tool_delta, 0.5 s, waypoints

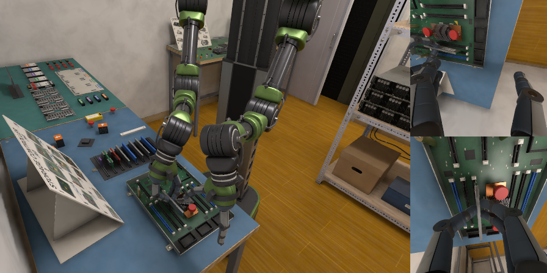R -74 638 566, 15 99 -3, 76 -9 64, 0, tips 0 -9 144, 12 9 146, -12 8 146. L 39 557 435, -27 96 11, 59 26 -77, 126, tips 0 75 145, 12 -74 147, -12 -74 147. Base. Camera 702, 4 57 82, 100 -7 0

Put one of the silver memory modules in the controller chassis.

R499500507501498498499t500513494i500488495m500486493 L500500500 B500500500
